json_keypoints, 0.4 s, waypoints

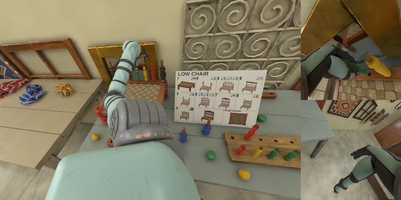R 534 -212 333, -1 0 -100, 100 0 -1, 81, tips 13 -10 103, 18 89 104, 3 90 105. L 41 820 229, 0 0 -100, 20 -98 0, 12, tips 12 -27 104, 20 -51 105, 5 -53 105. Base. Head 81 43. Camera 76 85 640, 2 72 -69, 98 -15 -14
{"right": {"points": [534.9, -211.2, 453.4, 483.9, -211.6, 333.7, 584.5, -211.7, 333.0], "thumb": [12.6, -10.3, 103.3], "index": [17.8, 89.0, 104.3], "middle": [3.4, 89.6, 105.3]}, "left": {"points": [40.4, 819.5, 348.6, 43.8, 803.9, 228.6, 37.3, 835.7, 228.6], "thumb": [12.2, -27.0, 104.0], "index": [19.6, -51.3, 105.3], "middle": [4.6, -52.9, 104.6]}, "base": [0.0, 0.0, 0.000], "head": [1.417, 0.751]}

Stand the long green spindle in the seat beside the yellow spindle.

{"left": {"points": [40.7, 812.6, 338.6, 43.4, 806.9, 218.4, 39.3, 826.9, 219.0], "thumb": [13.4, -41.5, 99.0], "index": [18.6, -42.3, 102.3], "middle": [4.6, -46.2, 101.9]}}
